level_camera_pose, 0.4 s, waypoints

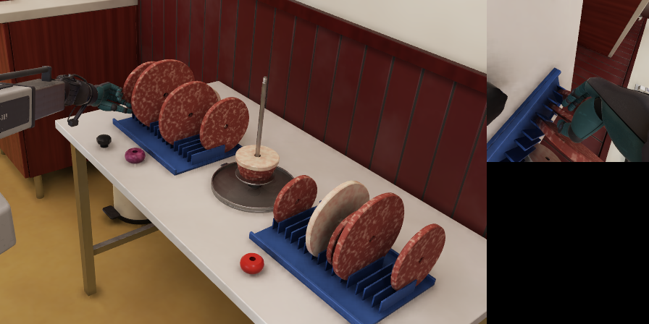R -300 808 1613, 91 39 17, -26 19 95, 27, tips 15 27 121, 24 69 123, 7 69 123, -8 32 78, -19 33 70. Base. Camera 886, 4 52 86, 100 -7 0
R425702653591539517474519595027t500500500i500500500m500500500r500500500l500500500 B500500500

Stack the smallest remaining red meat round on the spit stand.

R437702663591539517474519595027i500501500m500501500r500500499
